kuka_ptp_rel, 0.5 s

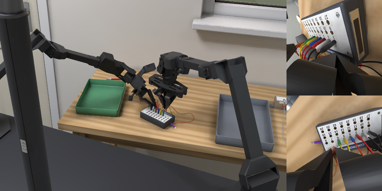R joints 47 35 72 -4 70 67, 421 -99 79, 8 -1 -100, 31 95 2, 5. L joints 39 52 65 64 48 -47, 464 -38 42, -7 -80 -59, 70 38 -60, 0. Camera -686 -433 809, 80 31 -51, 38 -93 3

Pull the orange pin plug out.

R: PTP_REL {A1 0.00, A2 -0.15, A3 -0.01, A4 0.00, A5 0.08, A6 -0.02}
R: GRIP(0.0)
